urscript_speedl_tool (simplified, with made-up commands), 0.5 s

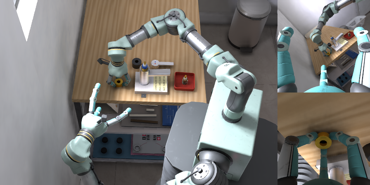R -76 1519 1126, 0 100 0, 78 0 62, 35, tips 0 -25 146, 21 12 147, -24 14 147. L -95 1200 793, 41 7 91, 91 2 -42, 142, tips 0 82 147, 71 -41 147, -71 -41 147. Base. Camera 1535, 1 82 57, 100 -1 0

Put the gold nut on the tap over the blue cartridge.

right: speedl(in_tool([-0.003, 0.005, -0.116, -0.01, 0.01, -0.30]), a=5)
right: rq_move(221)
right: set_thumb([0.000, 0.010, -0.004])
right: set_index([-0.013, -0.009, -0.007])
right: set_middle([0.013, -0.010, -0.006])
left: speedl(in_tool([0.000, -0.001, 0.001, 0.00, 0.00, 0.00]), a=5)
left: rq_move(0)
left: set_thumb([0.000, 0.000, 0.000])
left: set_index([0.000, 0.000, 0.000])
left: set_middle([0.000, 0.000, 0.000])
set_base([0.000, 0.000, 0.000])
